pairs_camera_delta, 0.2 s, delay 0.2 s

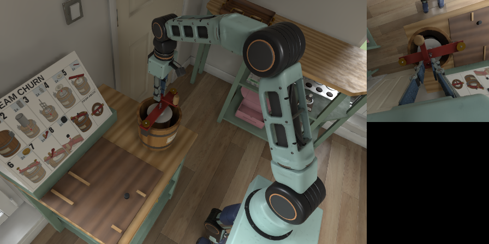R -90 -109 945, -15 60 79, -47 66 -59, 21. Base. Camera 1749, 16 -60 -78

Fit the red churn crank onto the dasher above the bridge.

position x=+3 y=+9 z=-4 rotation rx=-0.6 ry=-0.1 rz=-0.1 grip=-12 | base forward=+0 left=+0 turn_left=+0.0
